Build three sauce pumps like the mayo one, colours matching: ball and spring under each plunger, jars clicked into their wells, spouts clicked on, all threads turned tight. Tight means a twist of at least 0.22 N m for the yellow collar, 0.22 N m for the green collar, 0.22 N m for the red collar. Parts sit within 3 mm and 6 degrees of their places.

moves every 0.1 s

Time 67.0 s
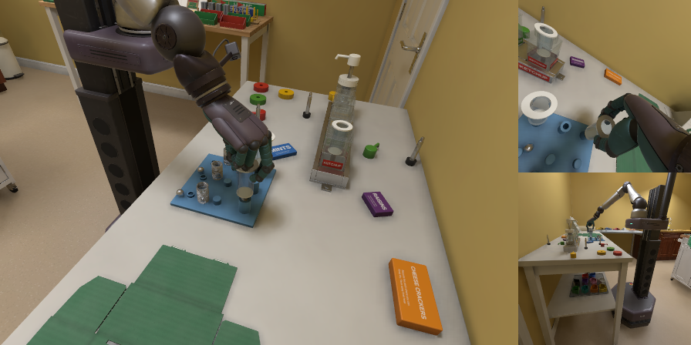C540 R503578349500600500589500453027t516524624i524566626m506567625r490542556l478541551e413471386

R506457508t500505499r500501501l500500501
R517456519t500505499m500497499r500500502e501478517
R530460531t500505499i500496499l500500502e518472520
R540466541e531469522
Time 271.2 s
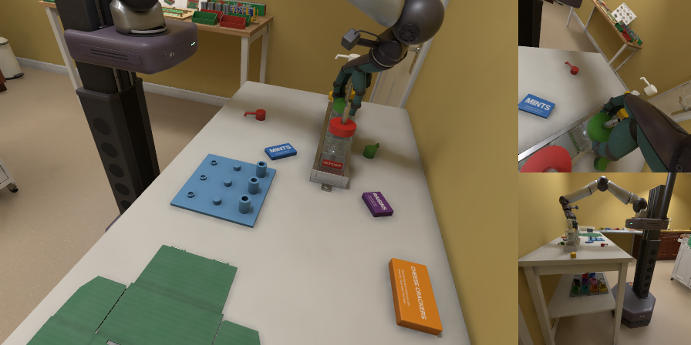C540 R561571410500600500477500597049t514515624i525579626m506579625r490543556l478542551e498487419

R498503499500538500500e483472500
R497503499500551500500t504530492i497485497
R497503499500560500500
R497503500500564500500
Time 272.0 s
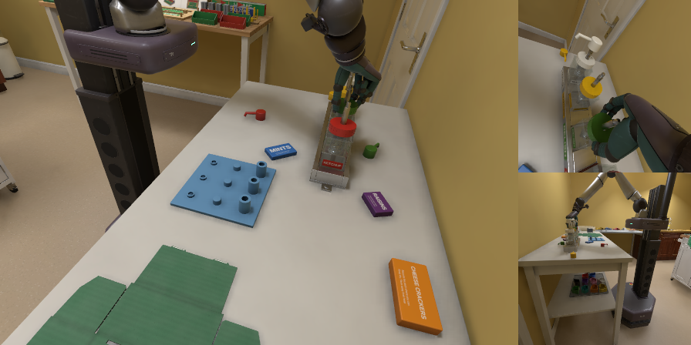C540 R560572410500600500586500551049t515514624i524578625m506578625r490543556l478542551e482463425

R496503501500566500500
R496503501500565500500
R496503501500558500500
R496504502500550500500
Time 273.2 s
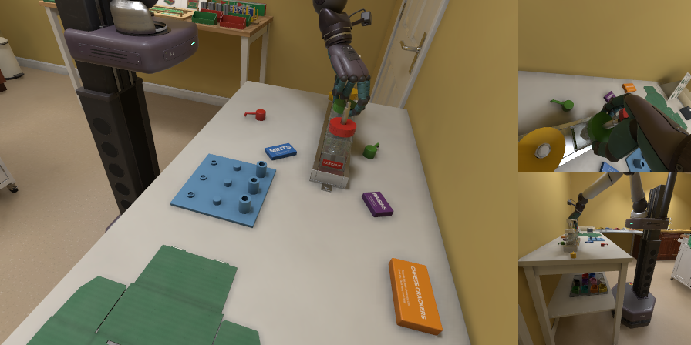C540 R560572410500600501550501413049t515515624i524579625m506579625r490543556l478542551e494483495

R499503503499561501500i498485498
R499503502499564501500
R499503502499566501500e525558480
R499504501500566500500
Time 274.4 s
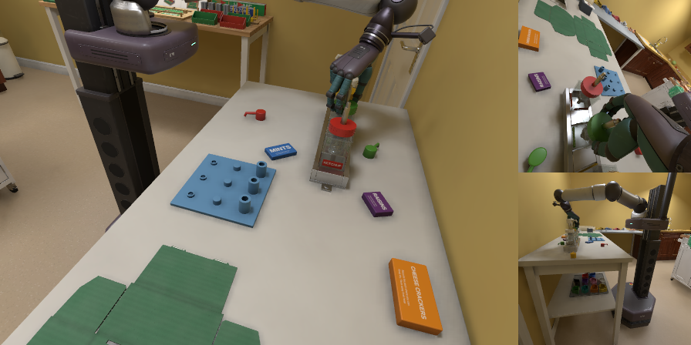C540 R560572411500600500420500440049t516515624i525579625m506579625r490543556l478542551e510515482

hold
R499503500t501515498i499492499m501492499
R499503500500498500500t499500500i501500500m501500500
R499503500500490500500t499498500i500502500m501503500
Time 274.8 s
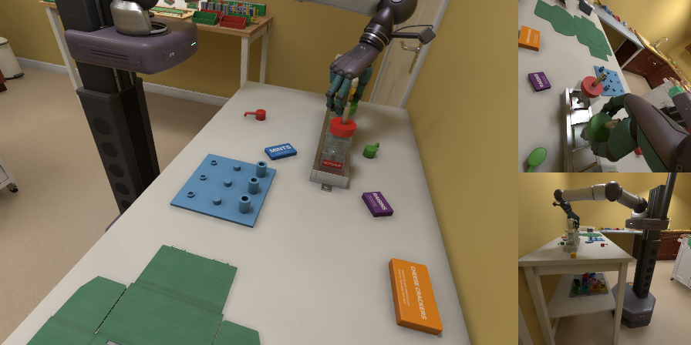C540 R560572411500600500420500440052t516513624i525580625m506580625r490543556l478542551e510515482

R499503500500480500500t499496500i500504500m500504500
R499501500501465500500t499491500i499509500m500509500r500499502l500499501e487497536
R499498500500453500500i499508500m500508500r500497503l501497503
R498496500500445500500t500495500i499504500m500503500r500498506l500499504
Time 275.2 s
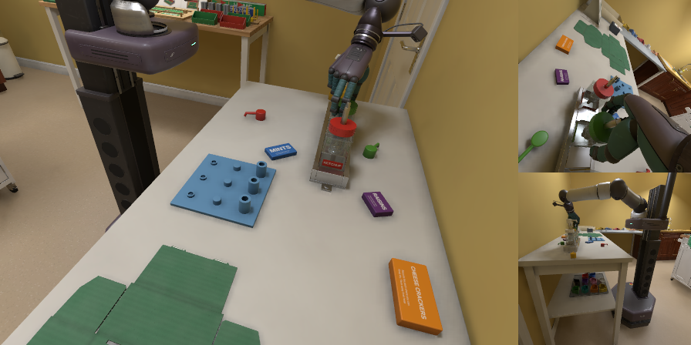C540 R561573411500600501449501414068t515505624i524588626m506589625r490541558l478540553e506514491

R498497500499441500500t500499500r500499504l501498504e475475543
R498497499499439500500t500501500i500499500l501499506
R498498499499439499500i500499500r500501504e478451517
R497497499499440499500t500501500l500500503
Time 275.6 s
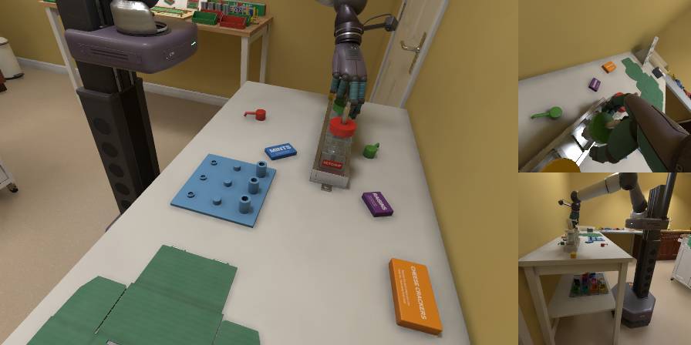C540 R561572411499600502514502401067t515506624i524588625m506587625r490541563l479539559e498503502

R497498499499443499500r500500502
R497498498499447499500r500500502
R498499499499451499500r500499501
R498498499499455499500
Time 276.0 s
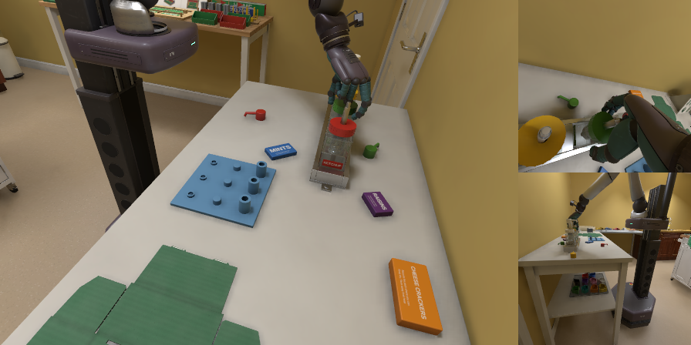C540 R560573411499600502567502426067t515506624i524588625m506587625r490540566l478539559e493476488

R499496500499458499500
R500494500499460499500e466450396
R500493501499461498500e466467402
R501493501499458498500e467481408
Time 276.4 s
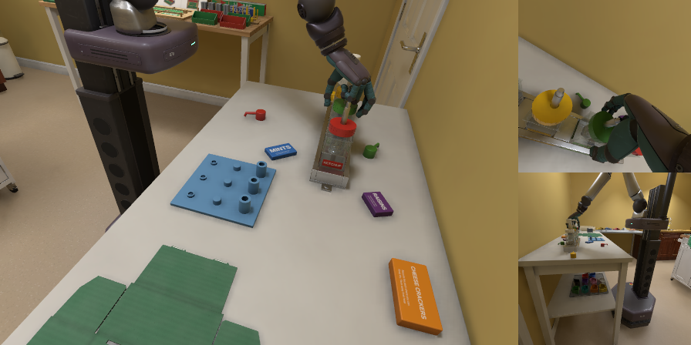C540 R560573411498600500592502462067t515506624i524588625m506587625r490540566l478539559e484457455

R501494500500454498500
R501495499500449499500
R500497499501444499500
R499499500501441499500
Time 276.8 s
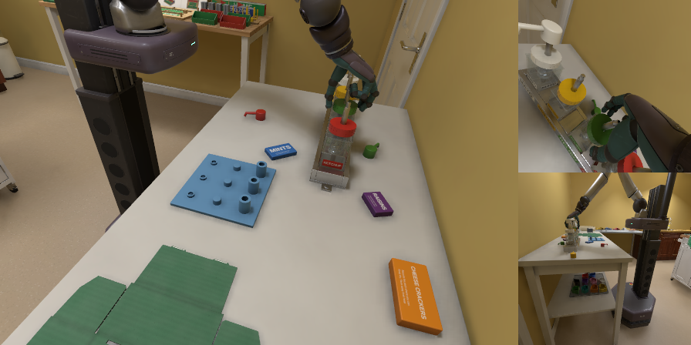C540 R561571411499600499599501517067t515506624i524588625m506587625r490540566l478539559e478456432

R498500500501439499500
R497501499501438500500
R497501499501438501500e521536473
R497501499501439501500
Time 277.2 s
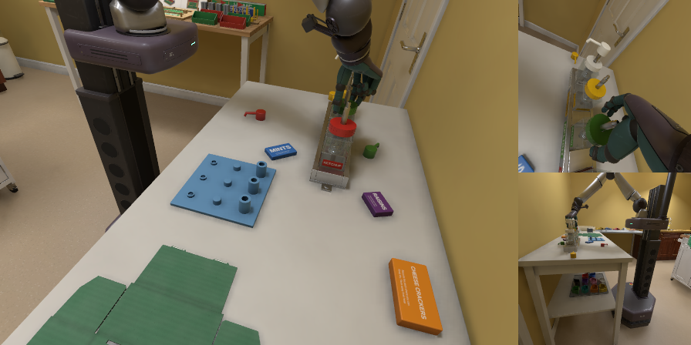C540 R561571411501600499565500576067t515506624i524588625m506587625r490540566l478539559e481464420

R497501499501439501500
R497501500501439501500
R497501500500439501500
R497501500500444501500
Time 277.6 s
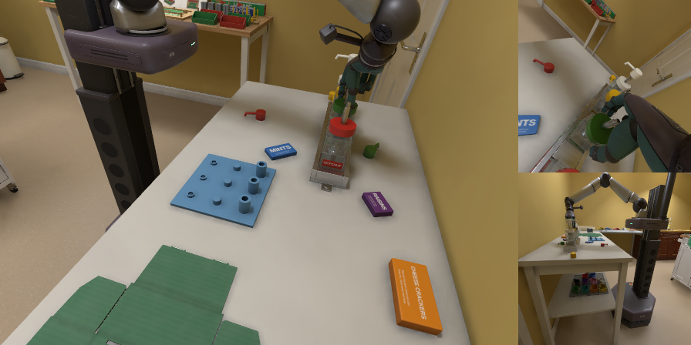C540 R561571411501600500503500600067t515506624i524588625m506587625r490540566l478539559e490478415

R497500500500453501500
R498500500500466501500
R498499500500480501500
hold
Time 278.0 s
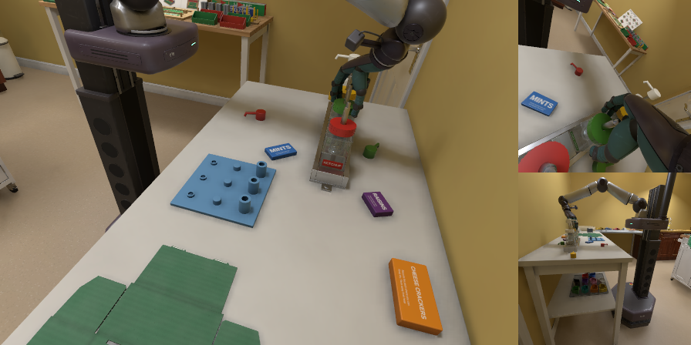C540 R560571410500600500466500594067t515506624i524588625m506587625r490540566l478539559e497488416

hold
hold
R499500500
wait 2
Rt500506500i500495500m500495500
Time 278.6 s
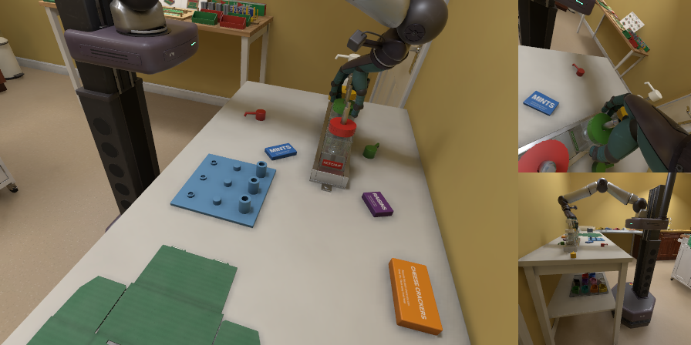C540 R560572410500600500465500594066t515506624i524587625m506587625r490540566l478539559e497489416

hold
Rm500495500
Rt500504500i500495500m500495500
Rt500504500i500495500m500495500
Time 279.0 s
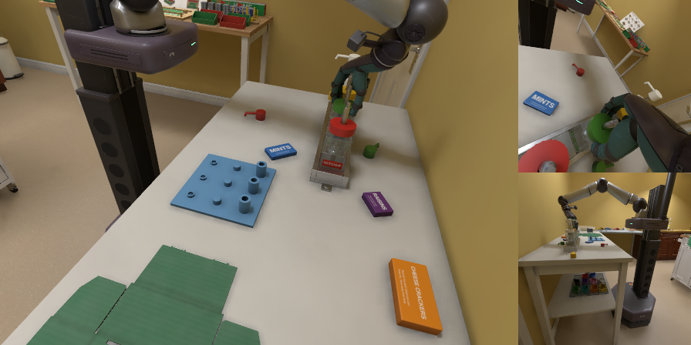C540 R560572410500600500465500594054t515512624i524581626m506581625r490540566l478539559e497489416

Rt500499500i500495500m500495500
Rt500503500i500499500m500499500
Rt501515498i499494499m500494498r500500499l501500499
Rt502526495i499489498m500489497r500500497l501500497
Rt502530494i499486498m500487496
R499500500500504500500m500487497r500500497e500499502
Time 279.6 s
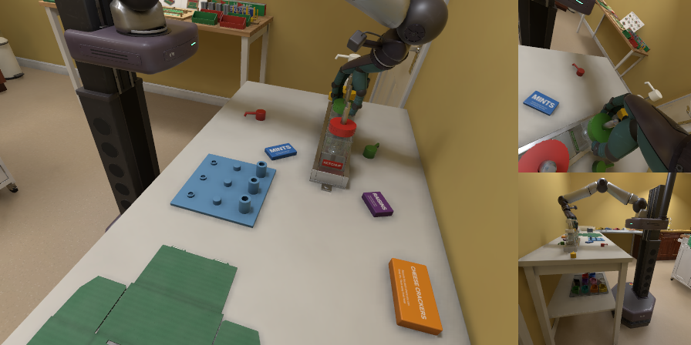C540 R560572410500600500465500594050t516514624i524579625m506579625r490540564l479539557e497489416

R499502500500513499500t501529494i499484498m500484497r500500497l501501498e496492500
R498503500500526499500m500485496l501501498
R498503500500541500500r500500497l500501498
R498503499500552500500
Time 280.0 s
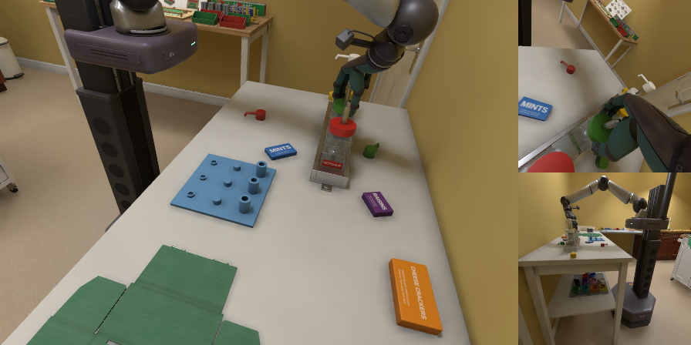C540 R560572411500600500487500599049t514514624i525578625m506579625r490540560l479540554e494483416

R499503499500558500500t503530493i498486497r500501497l500500498
R498503499500561500500
R498503499500562500500l500501498e474459514
R498503499500562500500
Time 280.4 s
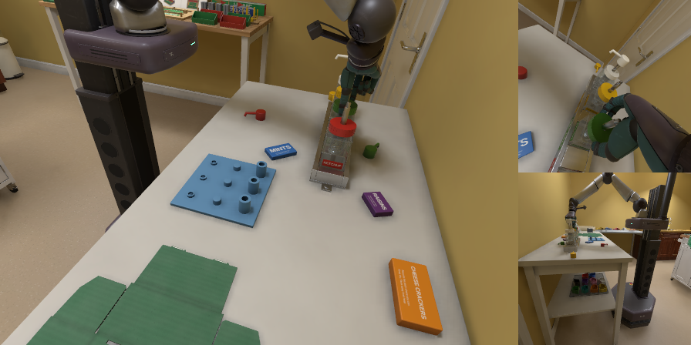C540 R560572411500600500550500587049t515514624i524578625m506579625r490541558l479540552e485470417

R498503499500562500500r499501499
R497503500500562500500
R497503500500562500500
R497503500500561500500t503530493i498486498r500501499l500501499
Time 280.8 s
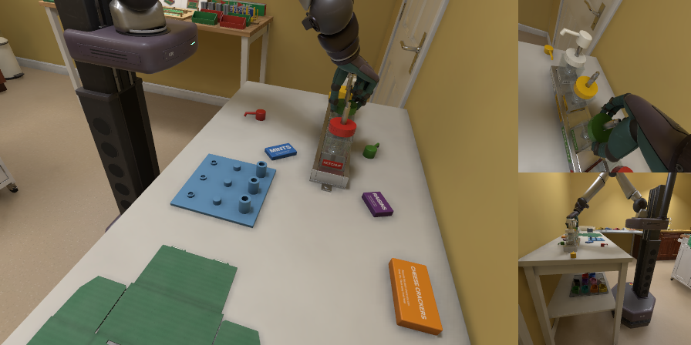C540 R560572411500600500593500536049t515514624i524578625m506578625r490542557l478541552e479459424

R497503500500560500500
R496504500499557501500
R496504500499550501500
R497504501499544500500e529509586
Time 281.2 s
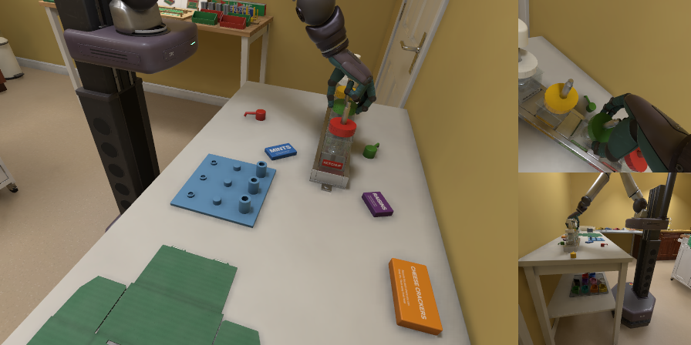C540 R560572411499600500597501474049t516515624i524579625m506579625r490542556l478542551e481455442

R497504501500540500500e531522594
R497505500500541500500e533539605
R497504500500543501500e534560614
R497504501499546501500
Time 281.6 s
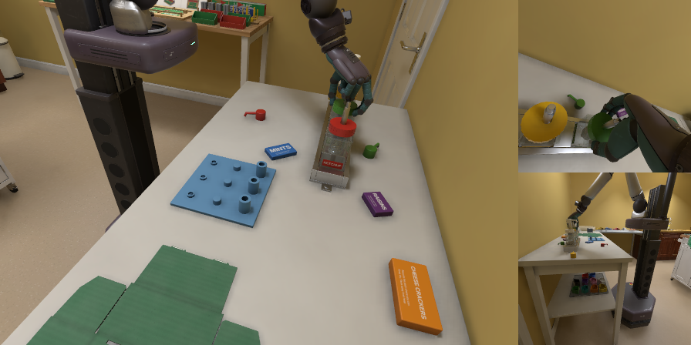C540 R560572410500600502575501434049t517515624i524579625m506579624r490542556l478542551e489464473

R498503501499551501500
R499502502498556501500
R499503502498560501500
R499503502499561501500
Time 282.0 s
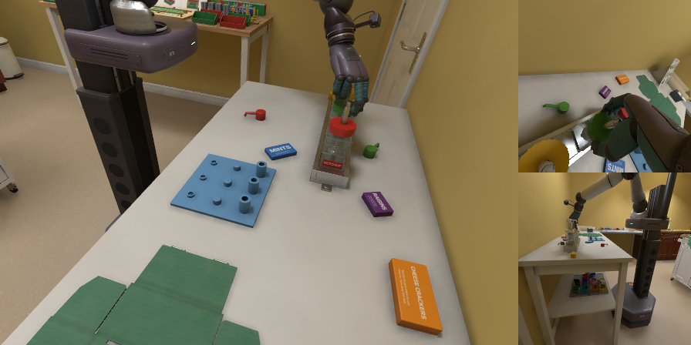C540 R560572411500600501526501403049t516515624i524579625m506579624r490542556l478542551e496494500

R498503501499562501500e522564493
R498503501500562501500
R498503501500562501500
R498503501500559501500e525524451
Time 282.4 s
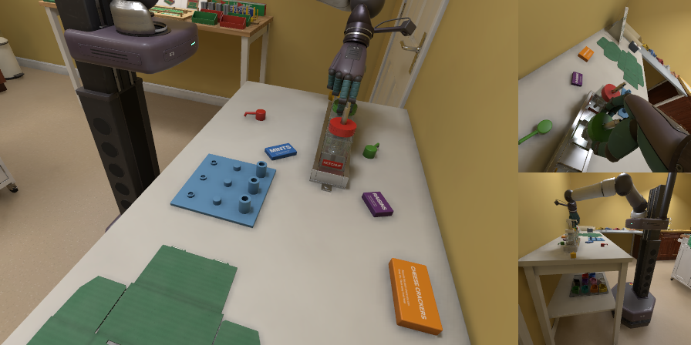C540 R561572411501600500460501409049t516515624i524579625m506579625r490542556l478542551e503511496

R498503500500551501500
R497503500500539501500
R497503500501524501500
hold
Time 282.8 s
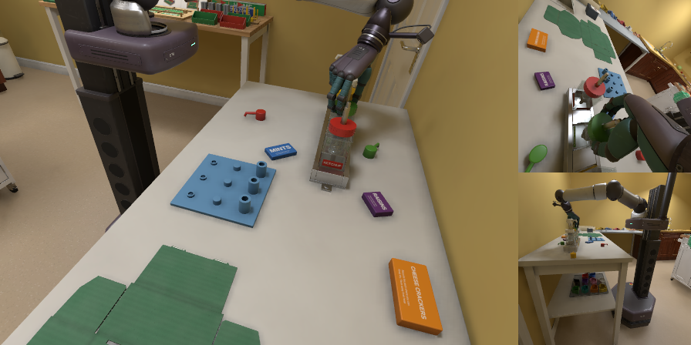C540 R560572411500600499422500437049t516515624i524579625m506579625r490542556l478542551e509514483

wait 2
R498503501
Rt502527495i498486498m500486497r500501500
Rt501512499i499494500m500494499
R498503501501499500500t500499500i500501500m500501500r500499500
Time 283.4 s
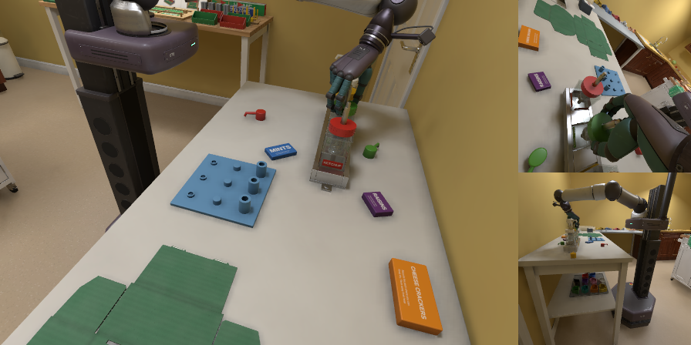C540 R560572411500600500420500440050t517514624i524579625m506579625r490543556l478542551e510514482

R498503501500493500500t500498500i500503500m500503500r500499500
R498503501500484500500t500496500i500505500m500504500
R499501500500470500500t499491500i500509500m500509500r500499502l500499501e489499532
R498499500500456500500t499493500i500507500m500507500r500499506l501498505
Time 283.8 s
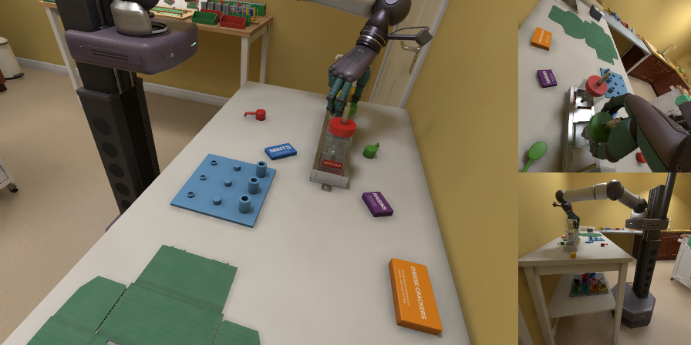C540 R560573411500600500429500429060t517509624i524585625m506584625r490542556l478542551e508514487

R498498499500446500500t499496500i500503500m500503501r500499506l500498504
R498497499499441500500t499500500l501498504e476479544
R498497499499440500500r500500502l501498503
R498498499499439500500r500500502l501499503
